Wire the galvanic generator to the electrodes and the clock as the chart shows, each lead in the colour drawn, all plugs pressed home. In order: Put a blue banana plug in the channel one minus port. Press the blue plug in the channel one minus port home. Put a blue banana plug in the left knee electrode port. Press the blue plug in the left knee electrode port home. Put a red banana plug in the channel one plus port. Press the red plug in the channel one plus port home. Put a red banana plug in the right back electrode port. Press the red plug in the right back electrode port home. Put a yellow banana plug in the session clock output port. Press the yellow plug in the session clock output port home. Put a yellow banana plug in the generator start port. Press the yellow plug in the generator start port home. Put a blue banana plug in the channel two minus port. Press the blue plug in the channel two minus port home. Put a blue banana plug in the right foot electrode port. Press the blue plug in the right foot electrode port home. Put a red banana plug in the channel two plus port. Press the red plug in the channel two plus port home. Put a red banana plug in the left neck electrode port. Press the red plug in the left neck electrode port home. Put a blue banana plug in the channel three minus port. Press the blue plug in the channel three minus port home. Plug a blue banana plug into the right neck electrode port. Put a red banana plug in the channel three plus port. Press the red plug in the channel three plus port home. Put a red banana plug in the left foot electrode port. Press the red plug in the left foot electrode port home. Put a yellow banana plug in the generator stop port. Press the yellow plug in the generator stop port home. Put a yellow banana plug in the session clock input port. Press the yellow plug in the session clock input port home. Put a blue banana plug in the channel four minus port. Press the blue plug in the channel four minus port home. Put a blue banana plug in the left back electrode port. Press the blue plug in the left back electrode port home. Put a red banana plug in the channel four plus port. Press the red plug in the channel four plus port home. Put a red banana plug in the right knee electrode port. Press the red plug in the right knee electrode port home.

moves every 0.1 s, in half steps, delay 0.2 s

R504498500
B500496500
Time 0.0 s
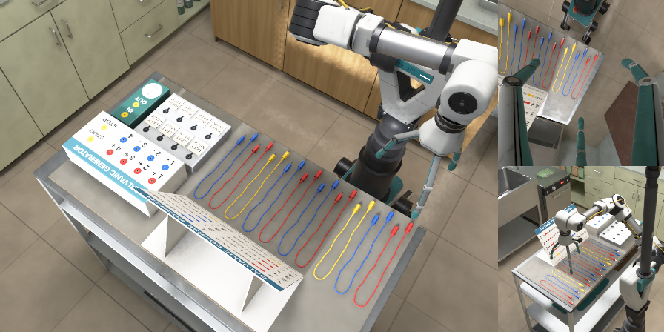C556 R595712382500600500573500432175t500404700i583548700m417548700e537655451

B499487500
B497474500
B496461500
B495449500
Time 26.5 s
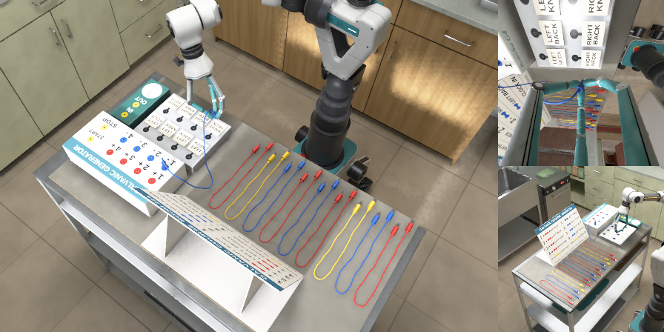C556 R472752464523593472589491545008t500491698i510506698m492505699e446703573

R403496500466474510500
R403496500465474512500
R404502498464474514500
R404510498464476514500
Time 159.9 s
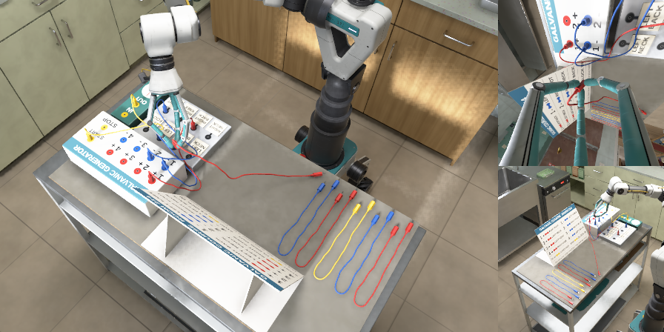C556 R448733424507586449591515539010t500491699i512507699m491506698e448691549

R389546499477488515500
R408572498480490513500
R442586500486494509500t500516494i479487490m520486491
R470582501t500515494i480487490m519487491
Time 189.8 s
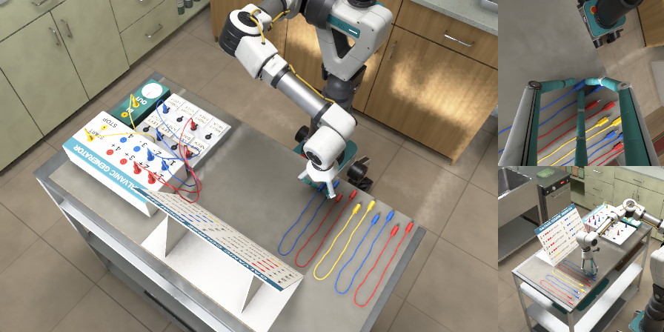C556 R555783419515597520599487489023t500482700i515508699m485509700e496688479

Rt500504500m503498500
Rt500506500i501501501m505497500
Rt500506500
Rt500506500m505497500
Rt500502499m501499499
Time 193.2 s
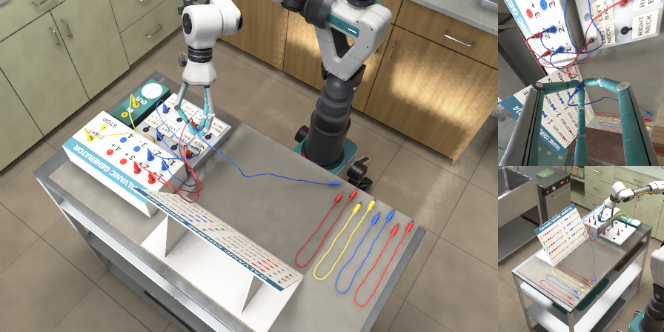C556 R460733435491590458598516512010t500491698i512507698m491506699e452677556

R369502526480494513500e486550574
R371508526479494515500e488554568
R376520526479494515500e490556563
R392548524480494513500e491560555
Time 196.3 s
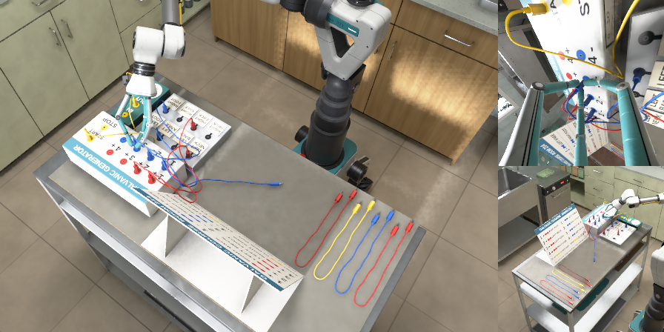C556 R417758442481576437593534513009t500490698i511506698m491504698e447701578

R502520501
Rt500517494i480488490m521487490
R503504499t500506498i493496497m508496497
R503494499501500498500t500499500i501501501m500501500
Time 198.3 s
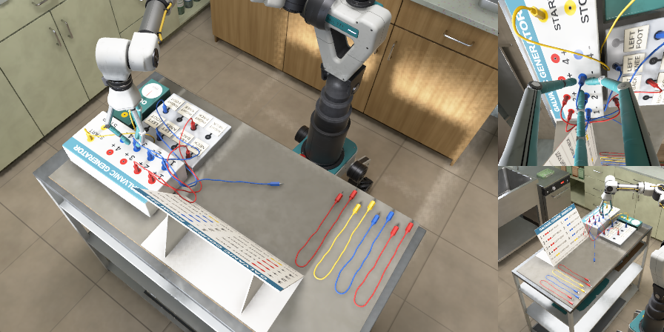C556 R417753442497599487597506523021t500483700i515509700m486509699e452685538

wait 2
R503496499t500504500i496497500m503498501
R501496498t500506500i495497500
Rt500506500i495497500m504498500
Rt500506500i495497500m505497500
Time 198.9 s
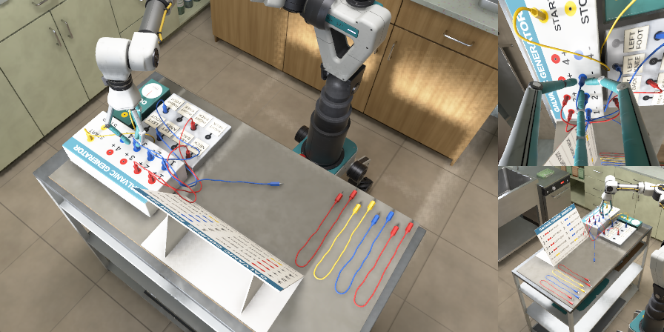C556 R417753441497599487597506523017t500486700i513508700m487508700e452685538

Rt500506500i495497500m505497500
Rt500506500i495497500m505497500
Rt500501499i499499499m505497499
Rt500505498i494496498m506496498
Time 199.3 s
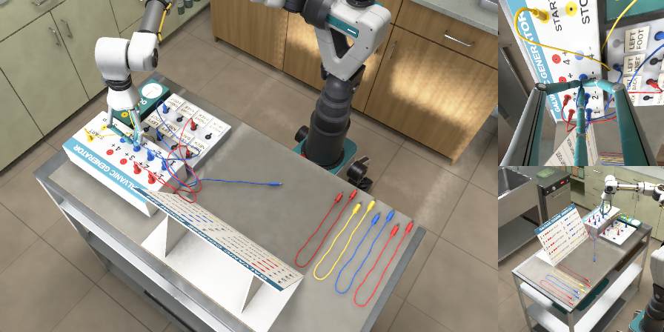C556 R417753441497599487597506523005t500493700i508505700m492505700e452685538

Rt500510496i488493495m511493495
R504500501t500509497i489494496m509494496
R502510501t500507498i491495497m508495497
R503522499
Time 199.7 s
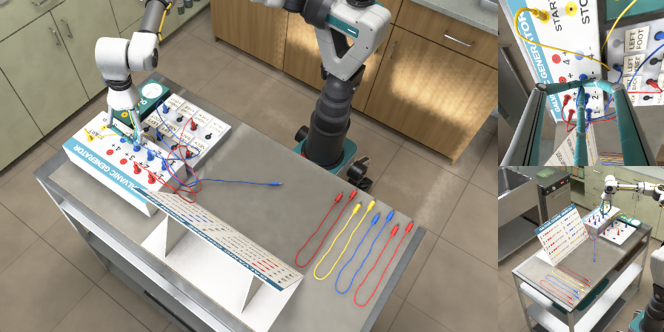C556 R417753441497599487597506523002t500494700i507504700m493504700e452685537

R501534498t500508498e497514497
R501542498t500509497i490494496m510495496
R501540498i489494497m511494496
hold
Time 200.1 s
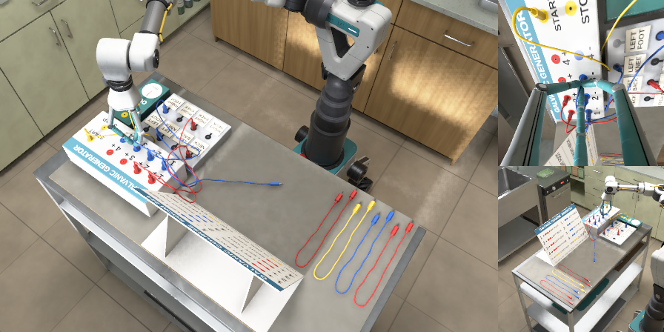C556 R417755441496599486597507523002t500493700i507504699m493504700e452686538

hold
hold
R501520498t500508497i491495498m509495496
R501508498t500500499i498499500m502499498
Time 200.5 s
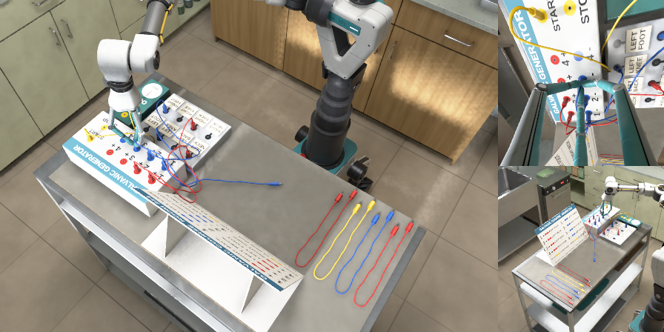C556 R417755442496599486597507523002t500493700i506504698m493504700e452686537

R503502499t500492499i506503501m495504499
R503498499t500490500i509505501m493505500
R504494500t500491501i510506502m492505501
R504486500i507504502m495502501
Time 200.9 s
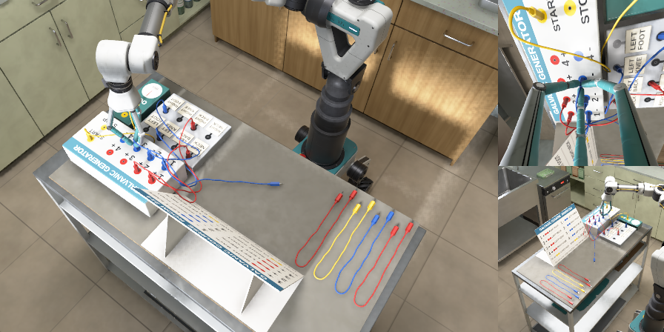C556 R417755441497599487597506523008t500488699i507504698m490505699e452686537

R506466502t500499500i502501500m498501500
R506444500i499499500
R509418499500504500500e513468484
R516400498501508498500e520458478
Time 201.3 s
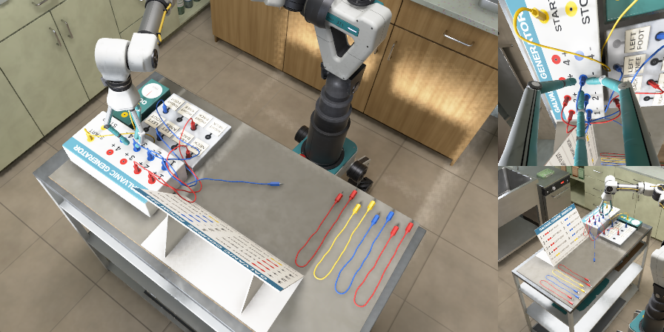C556 R417751441497599487597506523023t500482700i516509700m485509699e452684537

R536390495502518494500e525452475
R562396490503524493500e527452476
R593422483504530491500e524458482
R614454479504532489500e519470486
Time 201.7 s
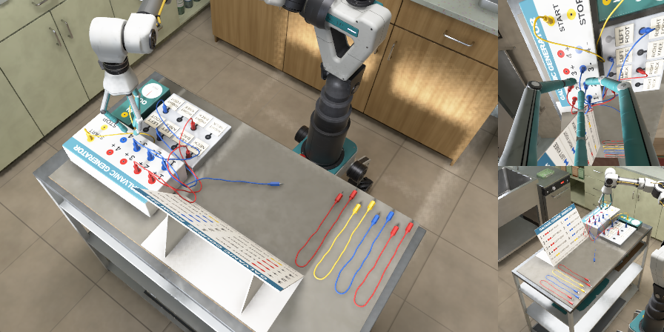C556 R420736441498599487598504517022t500483700i515508700m485509699e455678535

R625482477504532489500e514476486
R630494476505532487500e514480491
R633502475504532489500e516480487
R633504475504532489500e516482481
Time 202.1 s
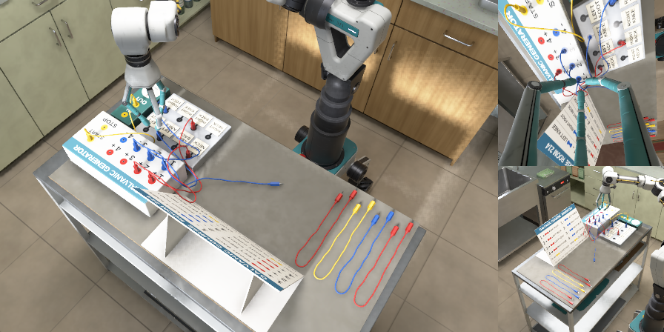C556 R439728437502599490600498498022t500482700i515508700m485509699e459671534

R633506475504532489500e519480480
R633504475505532487500e521480474
R632504477505532487500e524478471
R633504475507532488500
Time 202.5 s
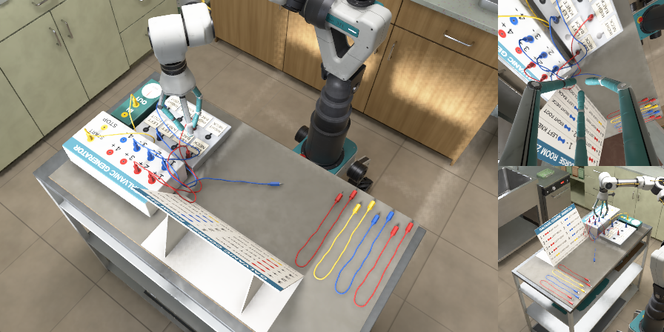C556 R465729432507599492597491476022t500482700i515508700m485509699e463665530

R632506477506532490500
R633506475506532490500e532482457
R633506475506532490500e536480458
R631510474508532490500e539482455
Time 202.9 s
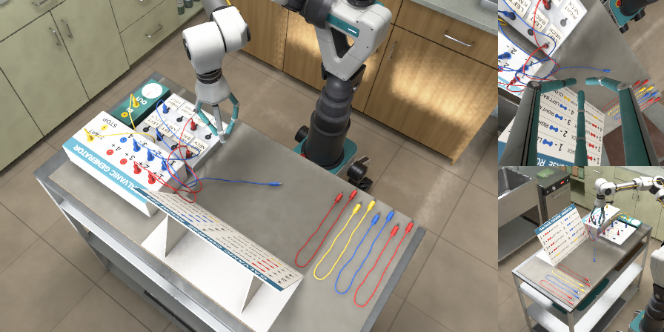C556 R488730428512599494589487457022t500483700i515508700m485509699e469661524

R625526477508532490500e536490454
R616546479508532490500e531498454
R592576485508532490500e518512460
R565602489509532488500e507526462
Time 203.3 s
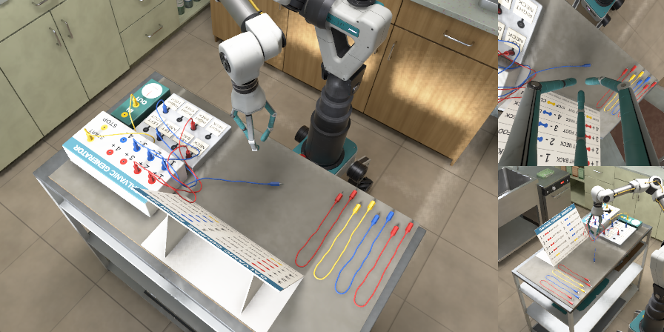C556 R510735424516599496578485440022t500482700i515508700m485509699e476658516

R535622493509532488500e492540467
R514628497510532491500e484550470
R504628500509532493500e483552472
R502626501509530493500e488550471
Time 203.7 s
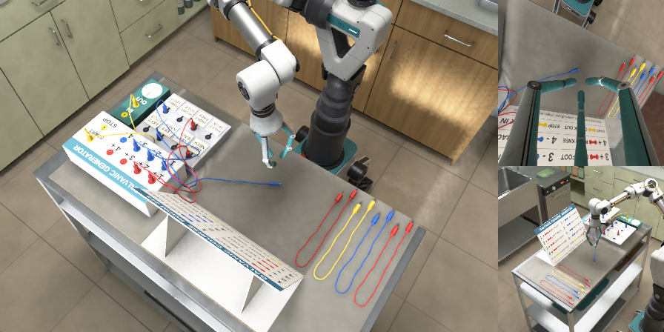C556 R519751422521598498566485426022t500483700i515508700m485509699e477661511

R502612501507524494500
R502592501506518496500
R502558501
hold
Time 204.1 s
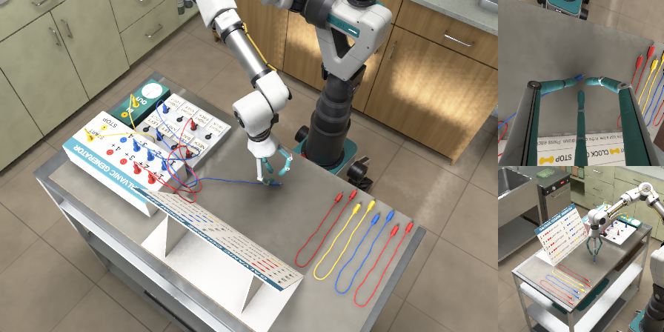C556 R519773422525597500552487416022t500483700i515508700m485509699e475669505

hold
hold
hold
hold
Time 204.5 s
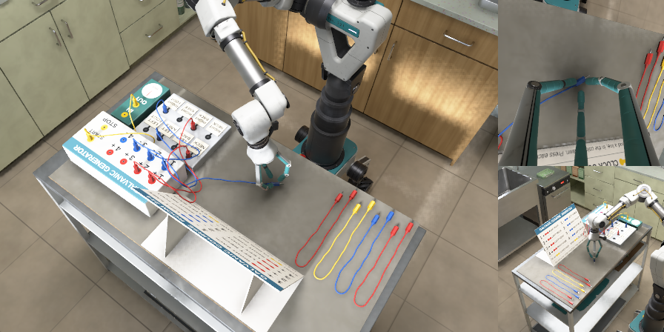C556 R519778422525597500549487414022t500483700i515508700m485509699e474673504

hold
R503510503500504500500
R504522506
R504528506500504500500
R506520502e500508496
R509512499e501504496
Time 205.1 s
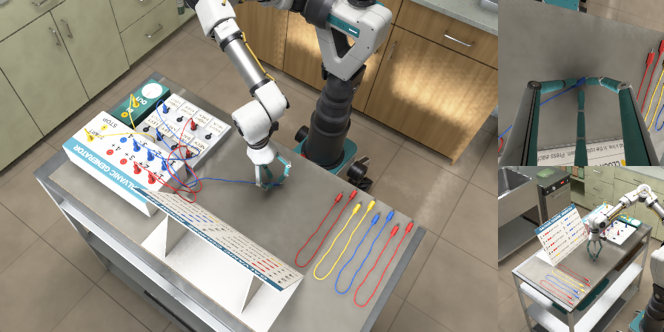C556 R519780423525597500548487413022t500483700i515508700m485509699e474674504

R511506500e506502491
R511506500
Ri501502500
hold
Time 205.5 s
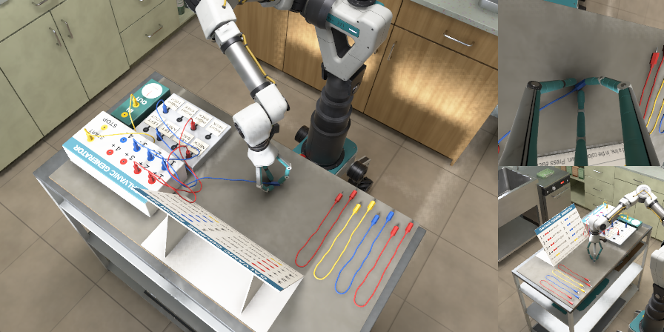C556 R520782423525597499548487413022t500483700i515508699m485509699e475674503

Rt500503500i501502501m502499500
Rt500505500i501502501m504498500
Rt500505500m504498500
Rt500505500m504498500
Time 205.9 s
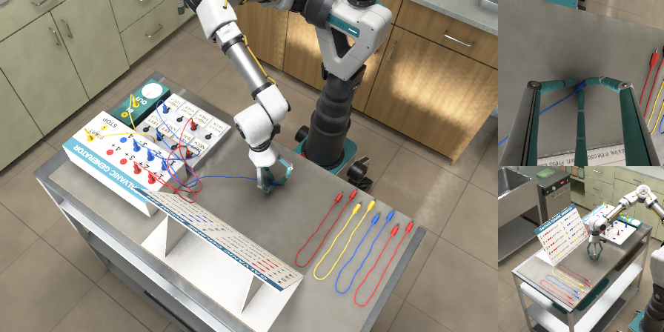C556 R520783423525597499547487413022t500483700i515508698m485509699e475674502

Rt500505500m504497500
Rt500502499i499500500m502498499
Rt500502499i498499500m503498499
Rm503498498
hold
Ri498500500
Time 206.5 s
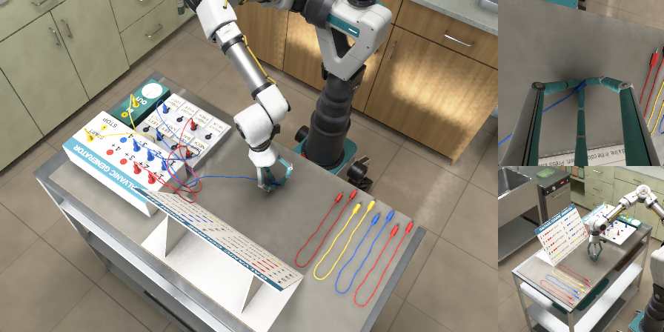C556 R520783423525597499547487413015t500488700i515508698m488507700e475674502

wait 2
Rt500501499i499500500m501499499
Rt500499500i500500501m501500500
Ri501501500m499500500
Rt500498500i502501500m499501500
Rt500498500i503502500m498501500
hold
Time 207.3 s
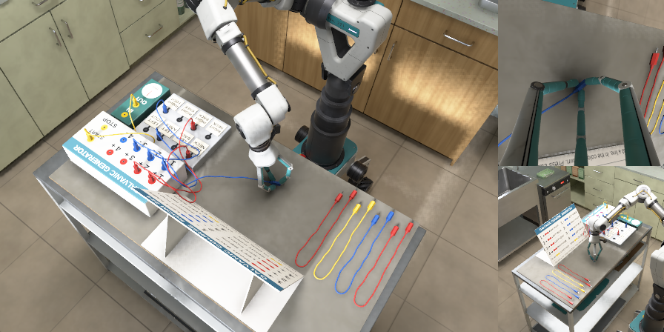C556 R520783423525597499547487413017t500487700i515508698m488508699e475674502

R502494501
R502482501
R502476501
Rt500497500i500500501
Ri499500501m499500500
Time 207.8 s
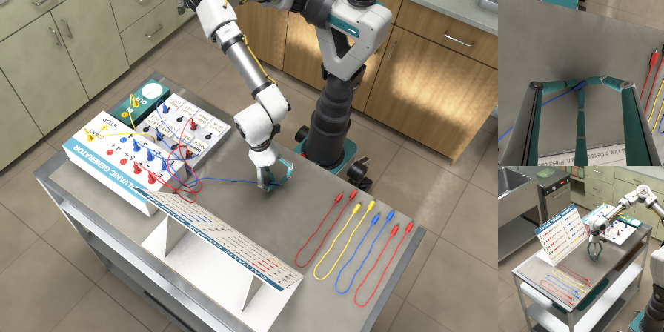C556 R520782423525597500548487413021t500486700i518509698m486509699e475674503

Ri498499501
Ri497499500
Ri498499500
R501494498
R491486496
R489482496
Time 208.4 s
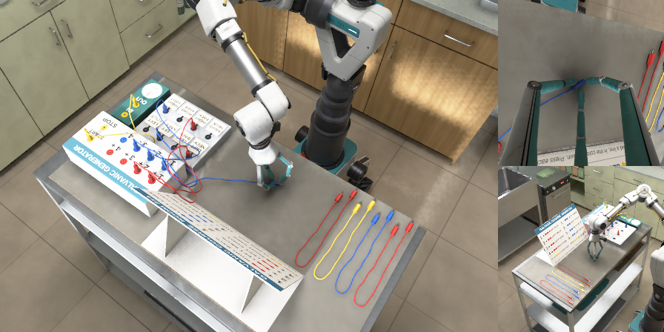C556 R520780423525597500547487413022t500483700i516509699m485509699e475673503

R490486498
R498494499
hold
hold
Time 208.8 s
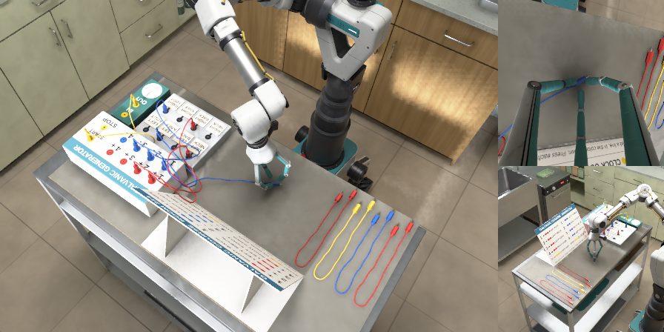C556 R518778423525597500547487413022t500483700i515508699m485509699e474673504

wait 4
R505510504500506500500
R508520507500510500500
R508526507
R507520503e502504494
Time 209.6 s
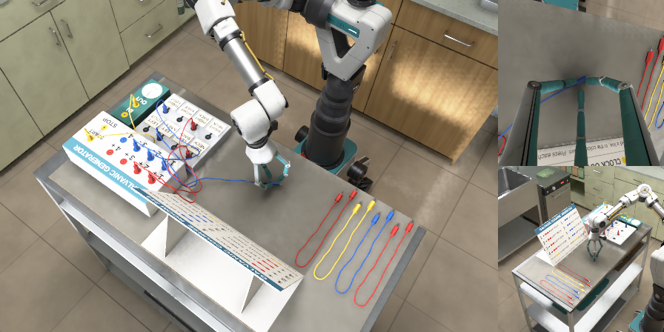C556 R518778423525597499547487413022t500483700i515508699m485509699e474673504

R509514499
R512506498
R511504500i500501501
hold
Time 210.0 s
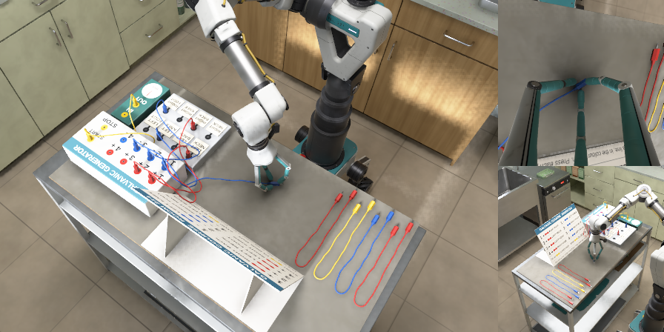C556 R519782423525597498544487411022t500483700i515508699m485509699e474673504

hold
Rt500503500i501502501m502499500
Rt500505500i501501501m504498500
Rt500505500
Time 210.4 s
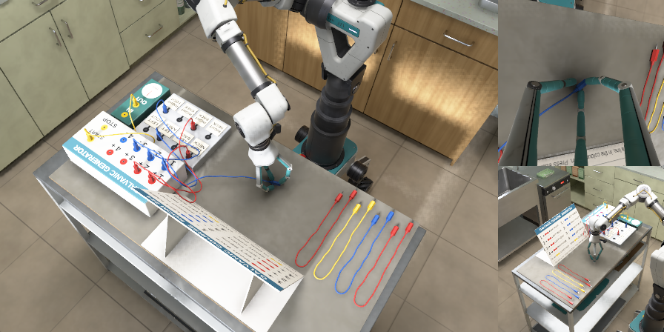C556 R520783423525597498544487411022t500483700i515508699m485509699e475673503

Rt500505500m504498500
Rt500505500m500499500
Rt500503498i496499499m504497498
R504502500t500502498
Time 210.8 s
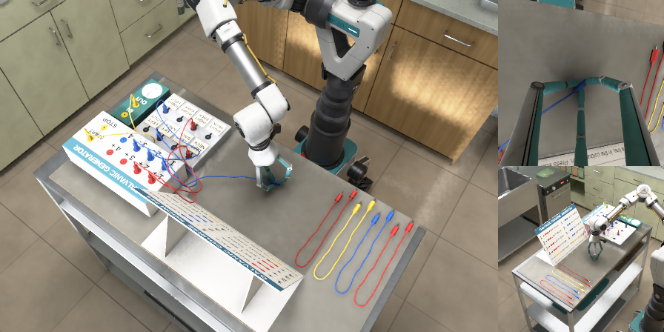C556 R520783423525597498544487411016t500488700i516508699m488507700e475673503

hold
Ri497499500m504498499
hold
hold
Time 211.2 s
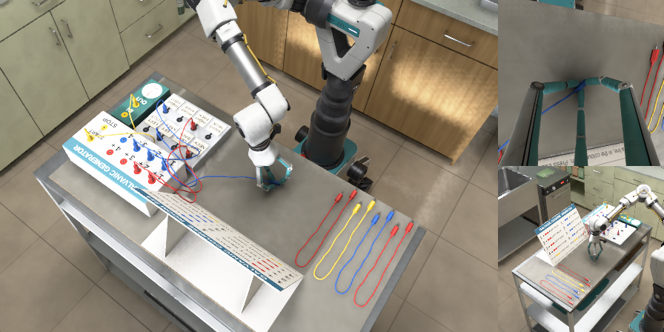C556 R520783423525597498544487411016t500488699i515508699m489507699e475673503

R504482501t500508497i490495497m510495496
R504464501497496501500
R504440501489484500500t500508498i490495497m511494496
R503426503482472502500t500507498m510493496e485476537
R501418503478464502500t500508497i492496497m511491495e482474545
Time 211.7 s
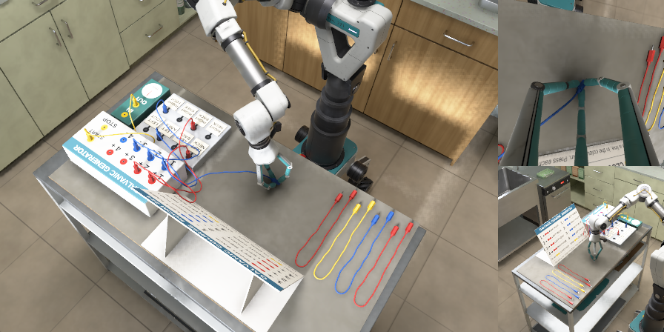C556 R520779423525597498545486412010t500491698i511506698m491507698e475672504

R501418503477462504500t500509497i490495497m512491495e484474545
R501418503477460504500t500510497i489494496m514490494e480484544
R503420503477460504500t500511496i488493495m515489493e479490543
R500418504477460504500t500512496i487492495m516488493e480488546
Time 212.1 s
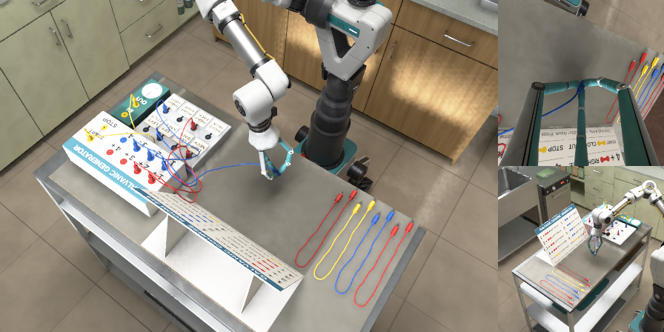C556 R520766423525596490562476425009t500491698i511506698m491506698e472668511

R496418509476462506500t500513495i485492494m517487492
R488422515476462506500t500514495i484491494m518486491
R479426520476462507500
R467434528476462507500e467504567
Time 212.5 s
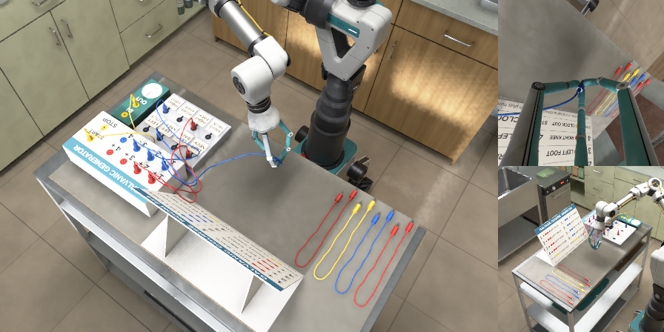C556 R519750424526595482580468449008t500491698i510505698m492506698e468664522

R461442534475462509500
R453456542477462510500
R447466546477462510500
R441478550478462511500e460532585
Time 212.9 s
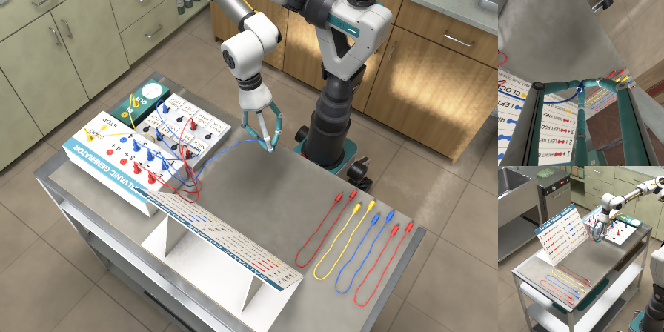C556 R513740428526593474590467471008t500491698i510505698m492506698e464664531

R439486551476462512500e463536588
R441490552477464515500e466538590
R440494549477464515500m518485491e468546591
R440494549477464515500e473548590
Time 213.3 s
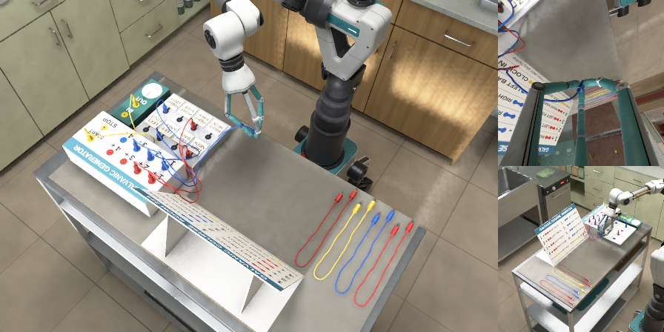C556 R503737436527590467596471497008t500491698i510505698m492506698e457669546

R440494549476464516500e478548588
R441492552476464516500e483548592
R441494552476464516500e487550587
R439496551476466518500e492550585
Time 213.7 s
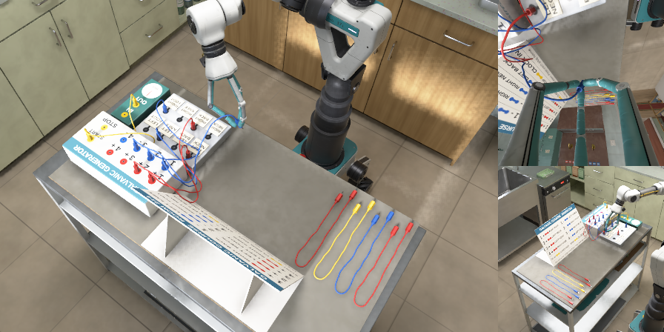C556 R491736444527587460596481522008t500491698i510505698m491505698e452677561

R440498549476466518500e496550585
R441506550477466521500
R444518549477466521500
R448534544477466521500
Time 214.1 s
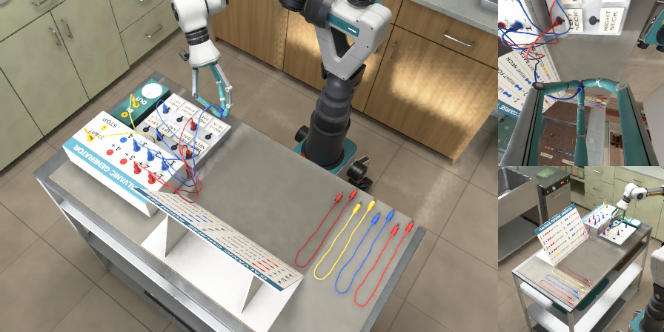C556 R480735453527584452590496544008t500491698i510505698m491505698e451685576

R455546538477468521500
R467558530476468523500
R479570522476468523500
R489578513478472523500i485491494m517485491
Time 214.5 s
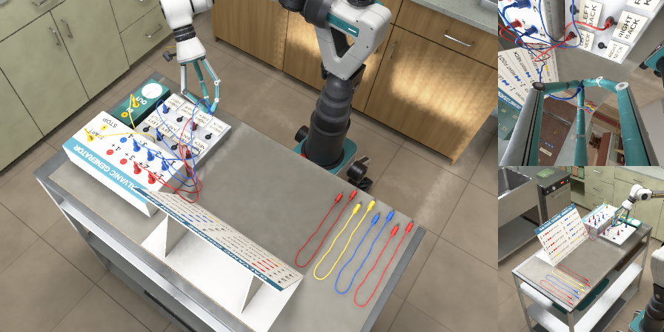C556 R470743461527579445577516562008t500491698i510505698m491505698e452697591

R495584507479476520500e509540538
R501586503486484514500e506528522
R503580503
R504554501
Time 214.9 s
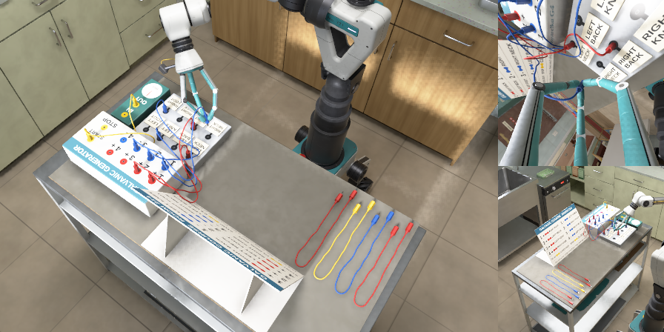C556 R468757462527575440564533570008t500491698i510505698m491505698e453704597

R503526499
hold
hold
hold
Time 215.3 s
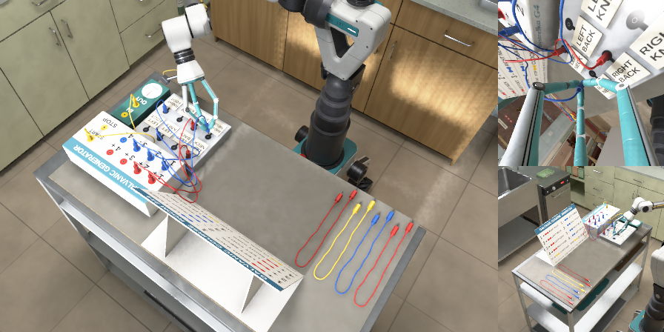C556 R468764462527575439563534570008t500491698i510505698m491505698e453706598

R504498501
Rt499515494i487491494m518485490
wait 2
R503500497511500504500
R507500494522500509500
